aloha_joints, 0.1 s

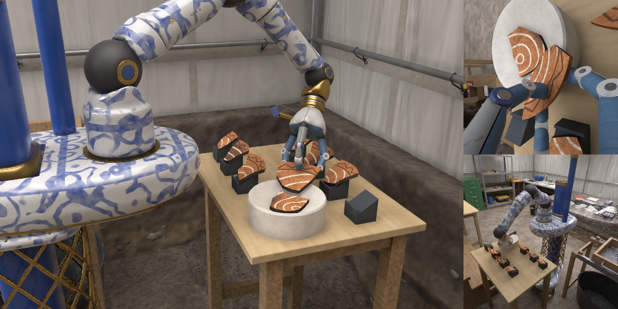R joints -27 59 -22 86 -8 72 -34, 465 -20 96, -44 -53 -73, 48 54 -69, 32, tips 0 2 141, 29 19 148, -30 19 148. Torso joints 575. Base. Camera 23 -925 529, 27 89 -37, 96 -29 -1
[-0.475, 1.021, -0.387, 1.503, -0.148, 1.258, -0.602, 0.23, 0.000, 0.002, 0.141, 0.029, 0.019, 0.148, -0.030, 0.019, 0.148, 0.575, 0.000, 0.000, 0.000]

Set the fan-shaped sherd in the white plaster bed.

[-0.471, 1.032, -0.385, 1.512, -0.148, 1.239, -0.598, 0.22, 0.000, 0.005, 0.138, 0.029, 0.015, 0.147, -0.030, 0.016, 0.147, 0.575, 0.000, 0.000, 0.000]
